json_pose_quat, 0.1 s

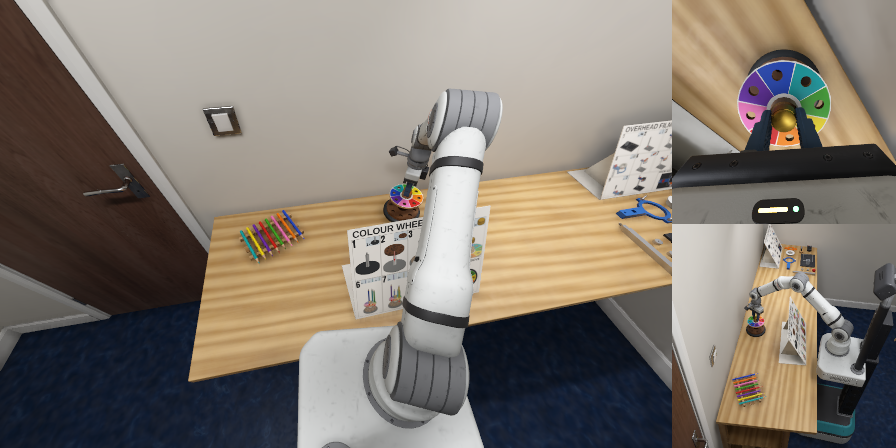R 666 -176 127, 0 1 -100, 89 -46 0, 29. Base. Camera -1 145 784, 62 -4 -78, -7 -100 0
{"arm": {"position": [0.666, -0.176, 0.127], "rotation": [0.003, -0.853, -0.521, -0.003], "gripper": 0.029}, "base": [0.000, 0.000, 0.000]}

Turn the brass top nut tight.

{"arm": {"position": [0.667, -0.176, 0.128], "rotation": [0.005, -0.864, -0.504, 0.000], "gripper": 0.020}}
